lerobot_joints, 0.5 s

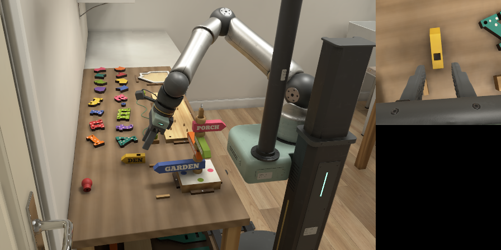R joints -29 64 79 124 -99 58 -106, 72 507 76, 4 42 -91, 100 -9 1, 38. Torso joints 477. Base. Camera -915 607 679, 86 -21 -48, -21 -98 4
{"j1.pos": -29.0, "j2.pos": 63.7, "j3.pos": 78.9, "j4.pos": 123.7, "j5.pos": -98.7, "j6.pos": 57.9, "j7.pos": -106.0, "grip.pos": 34, "t1.pos": 476.8, "forward.pos": 0.0, "left.pos": 0.0, "turn_left.pos": 0.0}

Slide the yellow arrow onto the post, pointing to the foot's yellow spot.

{"j1.pos": -32.2, "j2.pos": 67.2, "j3.pos": 73.7, "j4.pos": 120.0, "j5.pos": -102.6, "j6.pos": 55.6, "j7.pos": -106.2, "grip.pos": 34, "t1.pos": 476.9, "forward.pos": 0.0, "left.pos": 0.0, "turn_left.pos": 0.0}
